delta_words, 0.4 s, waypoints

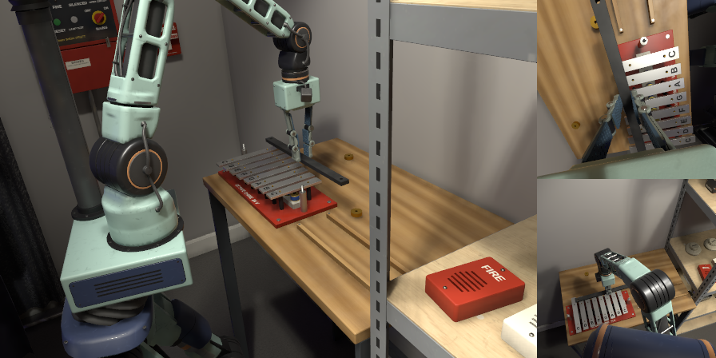R 38 461 1093, 1 100 0, -88 1 -47, 21. Base. Camera 577, -4 44 90, 99 10 0

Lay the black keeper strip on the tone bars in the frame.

R left 78 up 4 away 28 cw 1 tipleft 1 close 8 B500500500
